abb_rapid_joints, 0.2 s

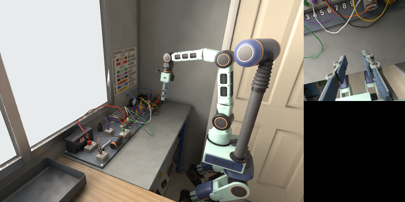R joints 13 4 -1 98 1 75 -14, 443 -95 206, 6 0 -100, 1 -100 0, 40. Torso joints 231. Base. Camera 87 1017 678, 35 -85 -40, -92 -39 3
MoveAbsJ [13.1,3.7,-0.5,97.9,1.1,75.0,-14.3], vmax, fine, tool0;
g_MoveTo 39.9;
Set_torso [230.6];
Set_base [0.0,0.0,0.0];

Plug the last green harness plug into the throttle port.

MoveAbsJ [18.6,0.9,-5.2,101.5,3.4,70.6,-25.1], vmax, fine, tool0;
Set_base [-0.1,0.0,0.0];
